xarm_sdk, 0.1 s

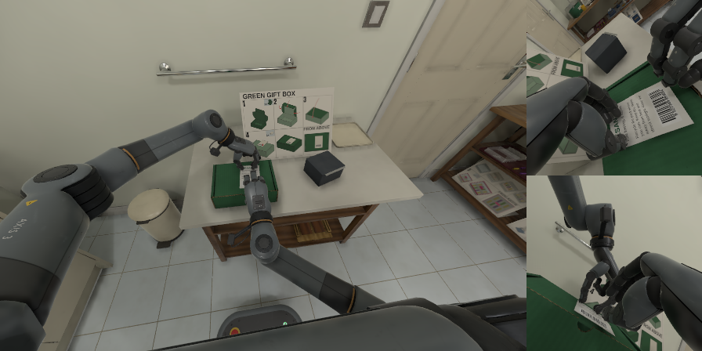R 512 -21 115, 87 1 -50, 50 -1 87, 16, tips 17 31 124, 25 63 124, 6 63 125, -13 40 67. L 622 -17 91, 1 1 -100, -11 99 0, 27, tips 17 -26 123, 26 -69 124, 6 -70 124, -13 -41 62. Base. Head -8 48. Camera 127 -11 579, 66 -9 -74, -14 -99 0
right.set_servo_cartesian([511.6, -21.1, 115.3, 120.0, -0.6, 90.2])
right.set_gripper_position(139)
right.move_thumb(17.1, 30.7, 123.6)
right.move_index(24.9, 62.7, 124.4)
right.move_middle(5.6, 63.0, 124.7)
right.move_ring(-13.1, 40.5, 67.0)
left.set_servo_cartesian([621.9, -17.1, 90.7, 179.7, 0.3, -173.6])
left.set_gripper_position(236)
left.move_thumb(17.0, -26.1, 122.8)
left.move_index(25.5, -68.7, 124.0)
left.move_middle(5.6, -69.7, 123.7)
left.move_ring(-13.2, -40.8, 62.1)
base.move(0.0, 0.0, 0.0)
head.move(-8.0, 47.9)

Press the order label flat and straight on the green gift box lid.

right.set_servo_cartesian([512.6, -21.1, 114.5, 120.1, -0.6, 90.2])
right.move_thumb(16.9, 30.5, 123.6)
right.move_index(25.3, 62.2, 124.4)
right.move_middle(5.6, 63.1, 124.7)
right.move_ring(-13.1, 40.5, 67.1)
left.set_servo_cartesian([623.5, -13.3, 86.0, 179.6, -0.2, -172.1])
left.set_gripper_position(282)
left.move_thumb(17.0, -23.3, 123.3)
left.move_index(25.3, -70.4, 124.4)
left.move_middle(5.6, -70.6, 124.3)
left.move_ring(-13.3, -40.9, 64.1)
